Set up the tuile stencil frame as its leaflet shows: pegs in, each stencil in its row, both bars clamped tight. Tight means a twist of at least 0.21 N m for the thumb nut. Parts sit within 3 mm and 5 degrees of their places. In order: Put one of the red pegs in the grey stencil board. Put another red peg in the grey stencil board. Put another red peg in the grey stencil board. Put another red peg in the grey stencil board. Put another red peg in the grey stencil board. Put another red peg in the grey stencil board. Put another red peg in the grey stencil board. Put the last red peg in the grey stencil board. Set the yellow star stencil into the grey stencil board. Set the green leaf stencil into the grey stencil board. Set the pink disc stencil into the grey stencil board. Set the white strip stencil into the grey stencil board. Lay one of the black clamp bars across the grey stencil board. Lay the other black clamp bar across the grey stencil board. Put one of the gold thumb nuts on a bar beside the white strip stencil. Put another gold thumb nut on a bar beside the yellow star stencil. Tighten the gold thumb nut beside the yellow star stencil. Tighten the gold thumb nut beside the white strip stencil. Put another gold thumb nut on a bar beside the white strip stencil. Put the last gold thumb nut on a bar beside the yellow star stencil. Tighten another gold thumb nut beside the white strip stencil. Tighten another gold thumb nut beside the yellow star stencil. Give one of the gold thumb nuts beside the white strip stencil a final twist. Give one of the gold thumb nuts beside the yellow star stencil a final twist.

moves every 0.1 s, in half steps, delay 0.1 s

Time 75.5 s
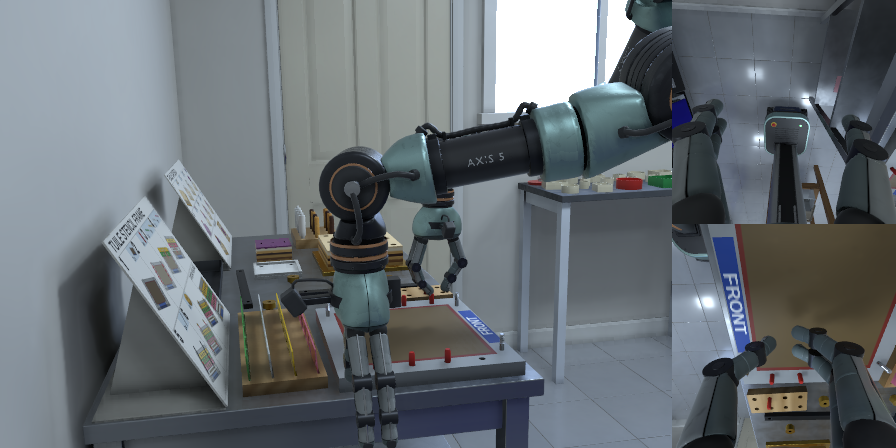C511 R545582541498600499401498484016t500483646i512516647m488516646e624516550 L504575413500600500487500599126t500575645i512426647m488426647e580495400

R510496624
R510496626502500498500
R510496622
R510496618
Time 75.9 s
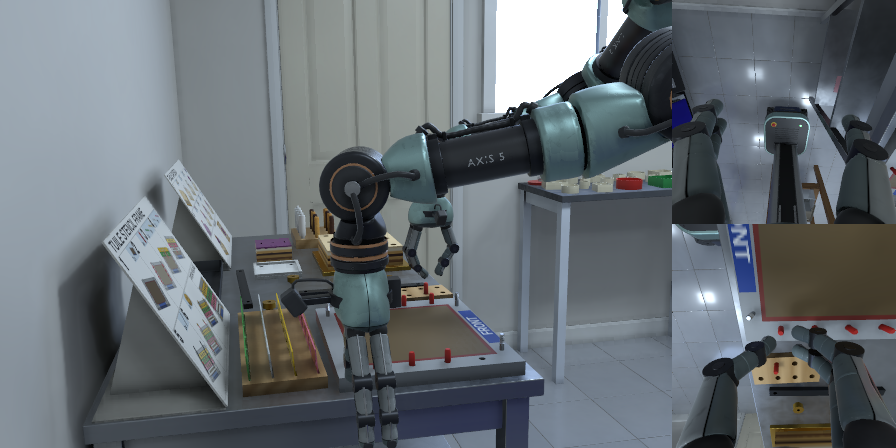C511 R546581568499600499401499484016t500483646i512516647m488516646e624501565 L504575413500600500487500599126t500575645i512426647m488426647e580495400

R510496608
R507496582
R504498550
R505498520
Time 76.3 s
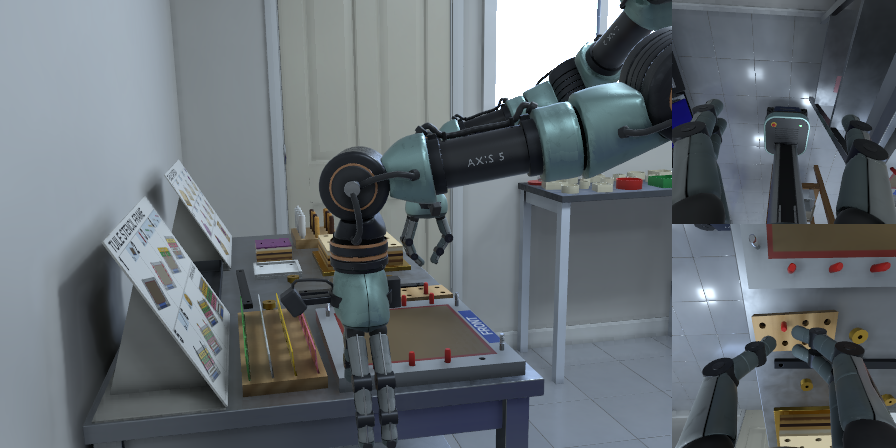C511 R547581588499600499401499484016t500483646i512516647m488516646e621495570 L504575413500600500487500599126t500575645i512426647m488426647e580495400

R504496504502500498500
R504496498
hold
R502502498
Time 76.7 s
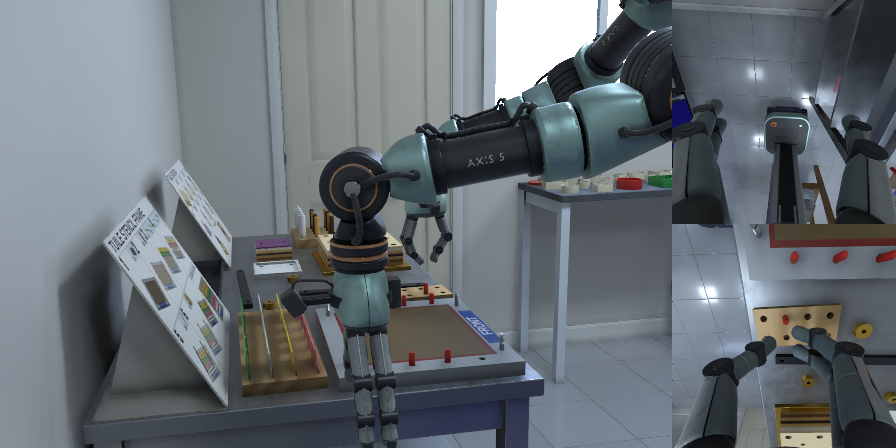C511 R548581590500600500401500484016t500483646i512516647m488516646e620495570 L504575412500600500487500599126t500575645i512426647m488426647e580495400

R502514498
R502530498
R502550498
R502558496500498502500
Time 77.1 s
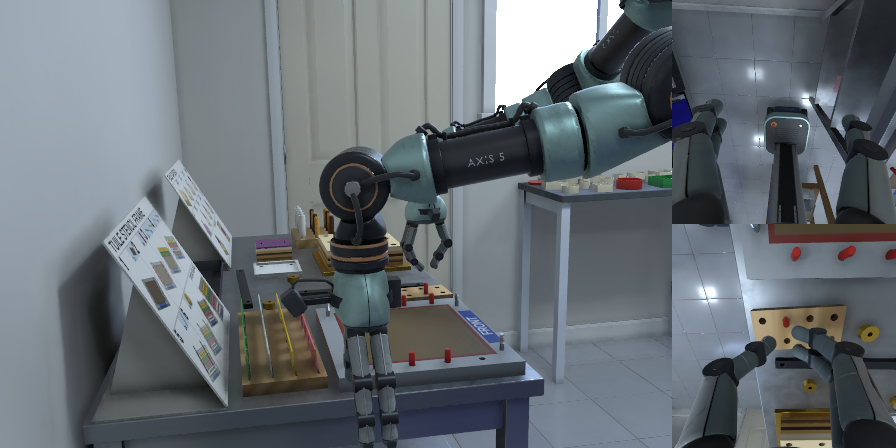C511 R548586590500600500401500484016t500483646i512516647m488516646e619498568 L504575413500600500487500599126t500575645i512426647m488426647e580495400

R502550496
R502532498
R504514498502500500500
R504502498
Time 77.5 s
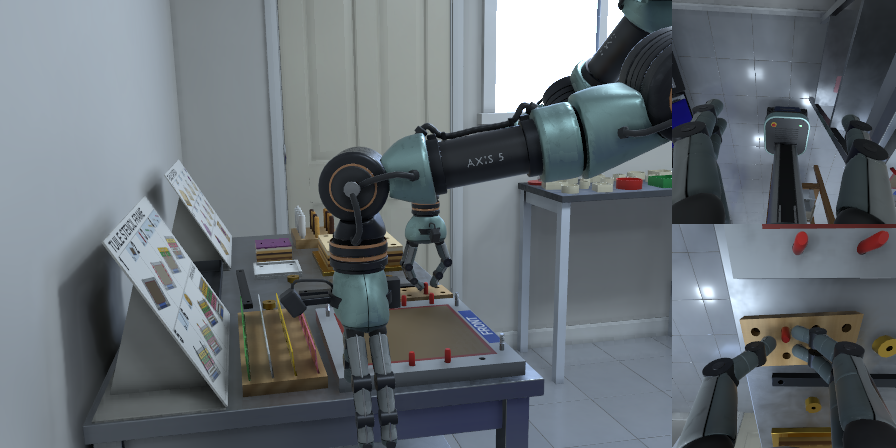C511 R547596590500600499401500483016t500483646i512516647m488516646e615504561 L504575413500600500487500599126t500575645i512426647m488426647e580495400

hold
hold
R502496498t500505500i500494500m500495500
R500496496
Rt500505500i500494500m500495500
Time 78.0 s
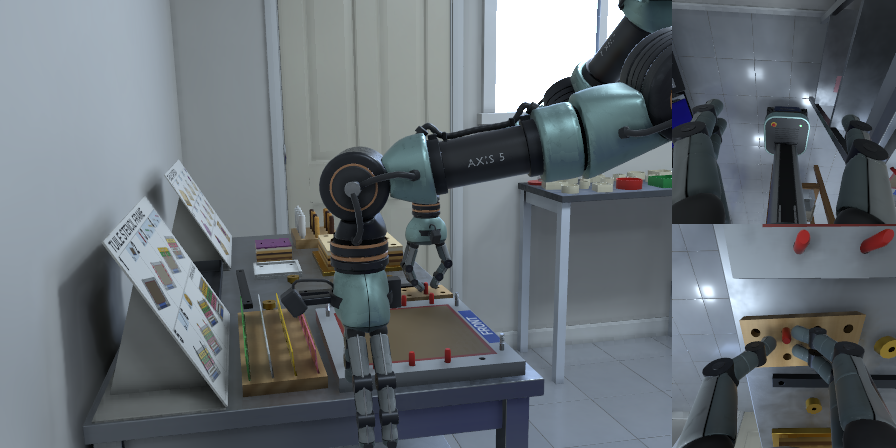C511 R548596590500600500401500483015t500484646i512516647m488516647e615505561 L504575413500600500487500599126t500575645i512426647m488426647e580495400

R502494498t500505500i500494500m500495500
R502478500t500505500i500494500m500495500
R504458500t500500499i500499499m500495500
R504432498m500495500
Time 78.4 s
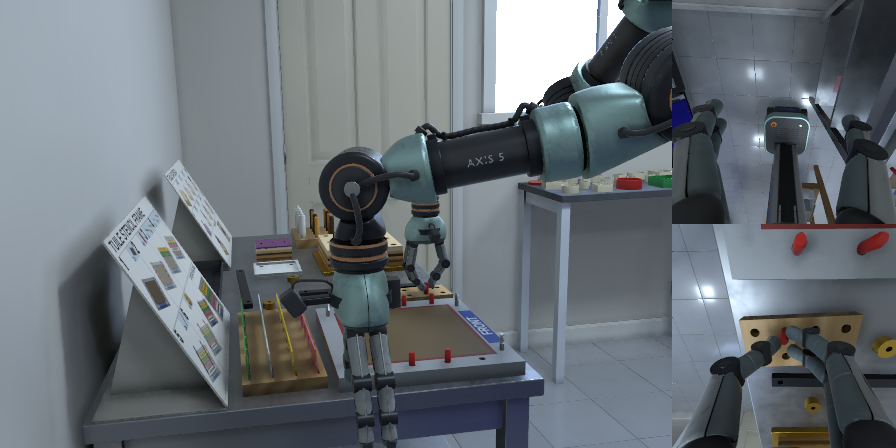C511 R547595590500600500401500483004t500489646i512510648m488509647e615504562 L504575413500600500487500599126t500575645i512426647m488426647e580495400

R504416492t500505498i500495498m500499499
R505422476t500509498i500492498m500497498
R507440456t500512496i500489497m500495497
R510466428i500489496
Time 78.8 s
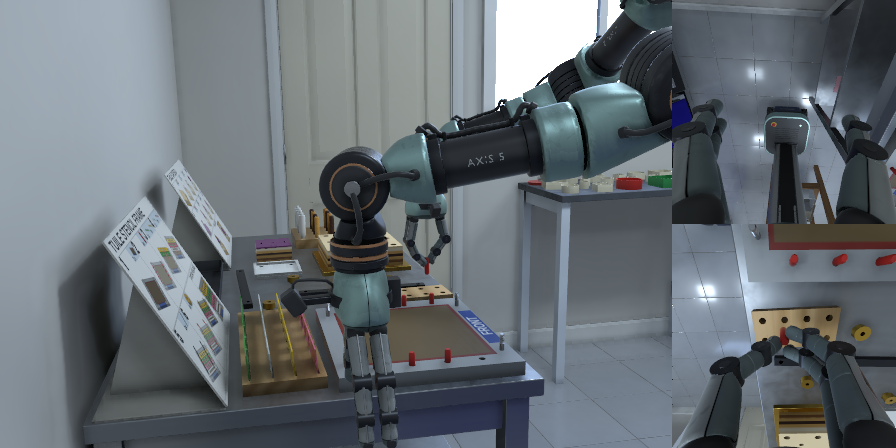C511 R548580588500600501401500483000t500490645i512510647m488506646e621494571 L504575413500600500487500599126t500575645i512426647m488426647e580495400

R511484406498500502500i500487495
R514494388
R514496376t500508497
R514498374498502502500
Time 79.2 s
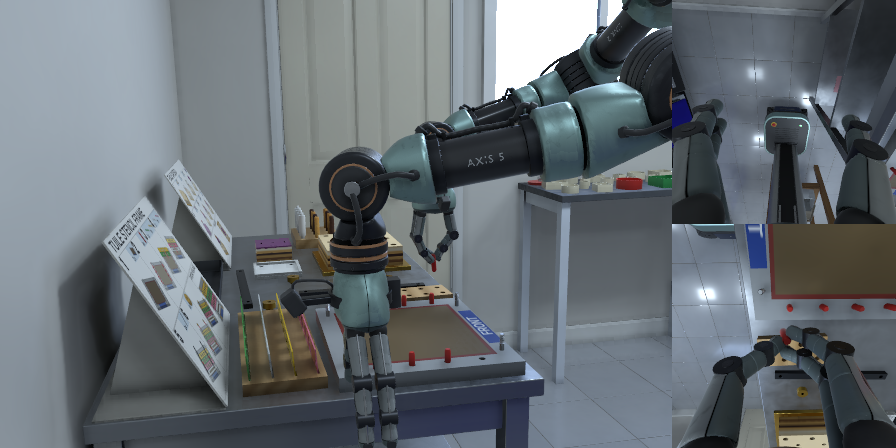C511 R549576570499600500402499483000t500492645i512510648m488503644e625491573 L504575413500600500487500599126t500575645i512426647m488426647e580494400

R514498370
R514496374
R514496372
R514498374498500502500
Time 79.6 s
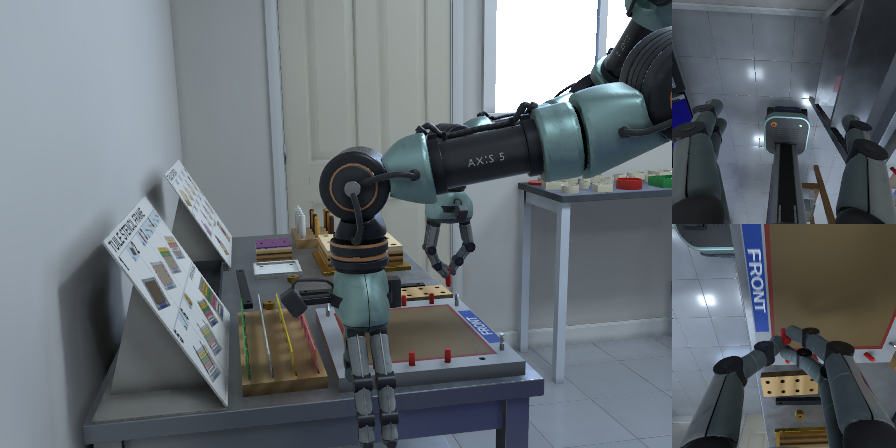C511 R552576543498600500401498484000t500492645i512510648m488502644e629505563 L504575413500600500487500599126t500575645i512426647m488426647e580495400

R514498374
R516498374
R516498374500500502500
R514504392
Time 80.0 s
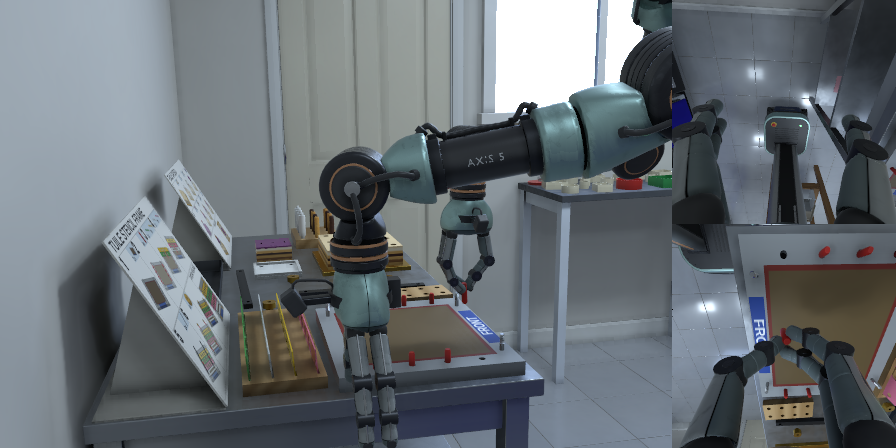C511 R554576517497600499401497484000t500492645i512510648m488502644e633523539 L504575413500600500487500599126t500575645i512426647m488426647e580494400

R511512414
R508534442
R505552468
R504556488
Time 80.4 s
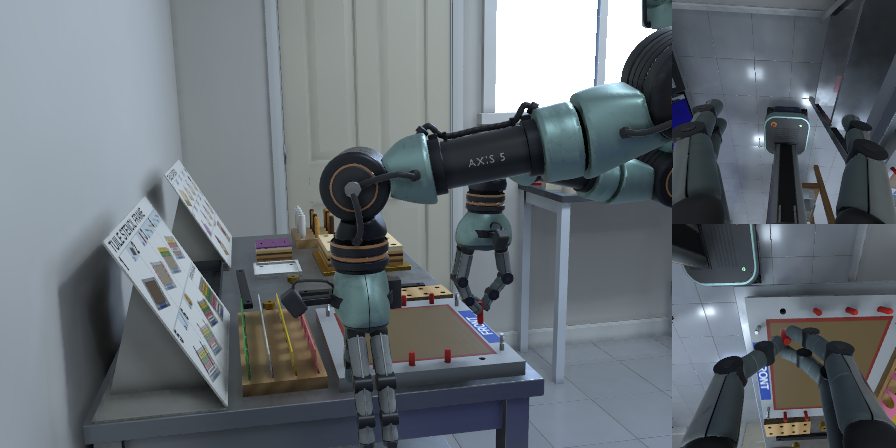C511 R556579499496600499401496484000t500492645i512510648m488502644e636531513 L504575412500600500487500599126t500575645i512426647m488426647e580494400

R502546496t500507497i500486494
R502524500
R502508500
hold
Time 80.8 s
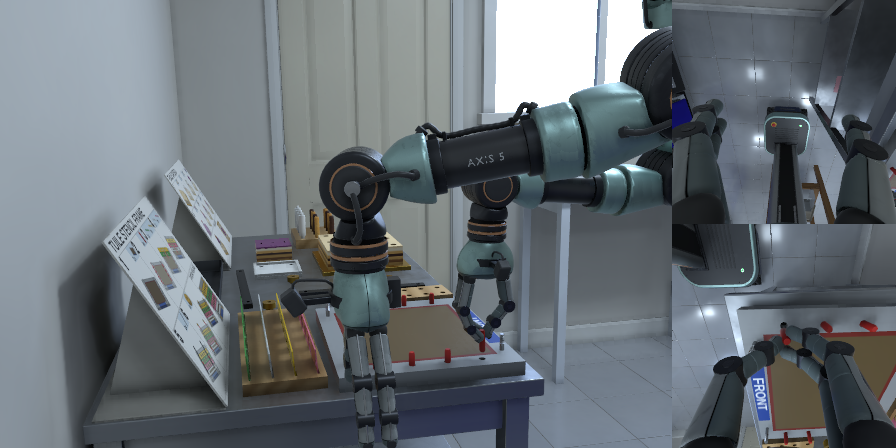C511 R556589497497600499401496484000t500492645i512510648m488502644e637531509 L504575413500600500487500599126t500575645i512426647m488426647e580494400

hold
hold
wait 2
R500498500
hold
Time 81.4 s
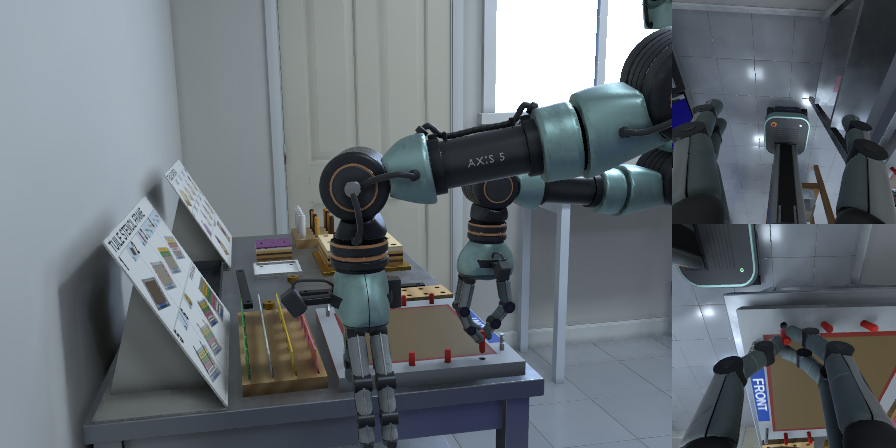C511 R556589497496600499401496484000t500492645i512510648m488502644e638531510 L504575413500600500487500599126t500575645i512426647m488426647e580494400

hold
hold
R504500500496500504500
R506506500488500508500
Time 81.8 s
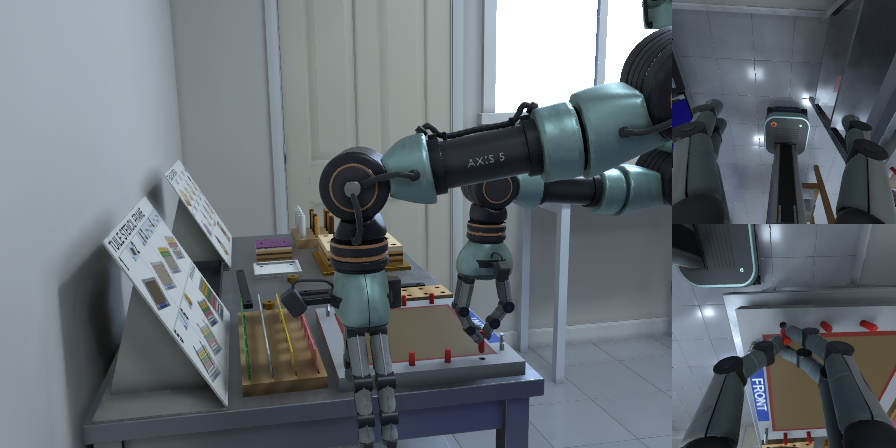C511 R556589497496600498401496484000t500492645i512510648m488502644e637531510 L504575412500600500487500599126t500575645i512426647m488426647e580494400

R508510500482500511500
R506510500486500510500
R504508500
R502508498
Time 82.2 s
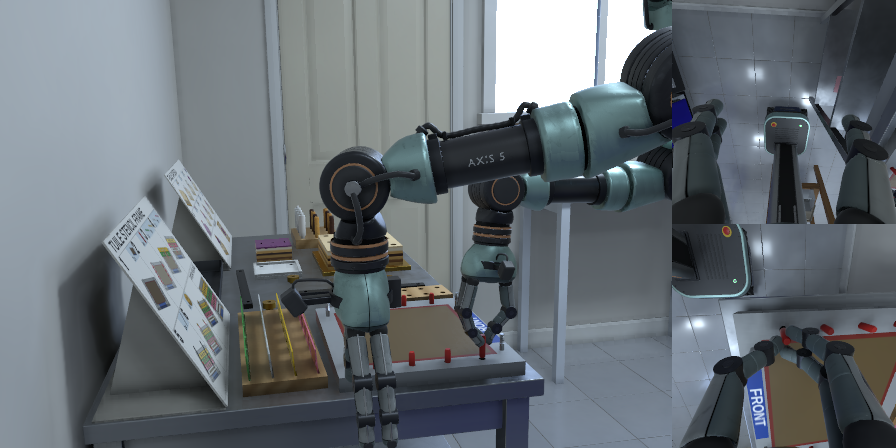C511 R557591497490599489402488484000t500492645i512510648m488502644e641530517 L504575413500600500487500599126t500575645i512426647m488426647e580494400

R502510498
R500510498
R502510498
R502510498
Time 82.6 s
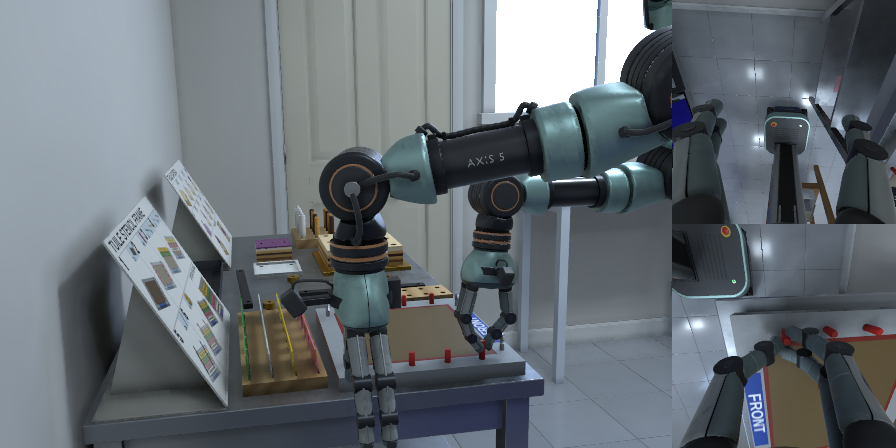C511 R557594497490599489402488485000t500492645i512510648m488502644e641530517 L504575412500600500487500599126t500575645i512426647m488426647e580494400

R504510500
R502510500
hold
hold
